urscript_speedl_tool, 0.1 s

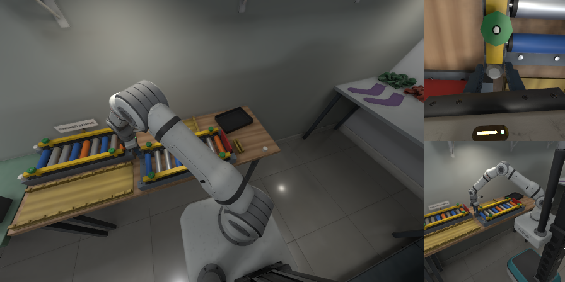R -414 675 453, 0 100 0, 43 0 -90, 37. Base. Camera 740, 0 79 61, 100 0 0

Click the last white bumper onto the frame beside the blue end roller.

speedl(in_tool([0.003, -0.006, -0.134, 0.00, 0.00, 0.00]), a=5)
rq_move(168)
set_base([0.000, 0.000, 0.00])
